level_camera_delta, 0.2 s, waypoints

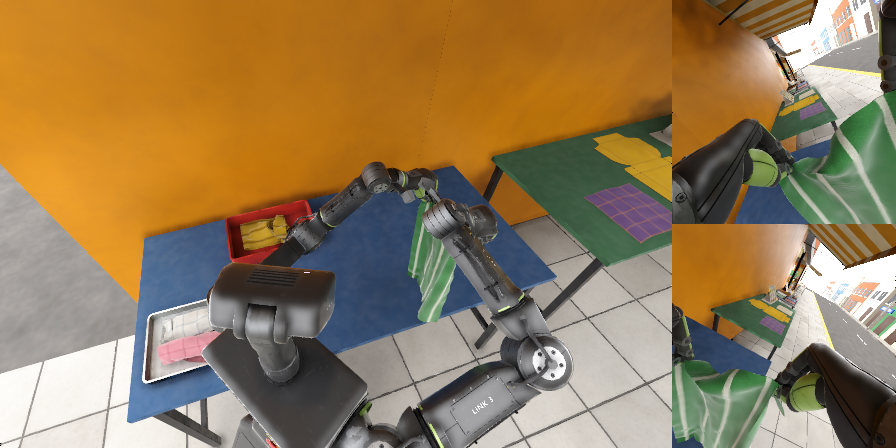R 329 625 533, 17 94 28, 92 -25 31, 0, tips 15 42 124, 22 50 126, 5 47 125, -13 47 122, -27 49 110. L 273 664 690, 47 88 5, -77 43 -47, 0, tips 13 -41 124, 21 -47 125, 4 -50 126, -13 -47 122, -27 -49 109. Base. Camera 1909, -1 74 67, 100 2 0

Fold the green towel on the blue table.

R501507495500500500501t503530485i496481491m500492496r500500500l500500500 L500503501500500500500t506471486i498516493m502511494r500499500l500499500 B500500500
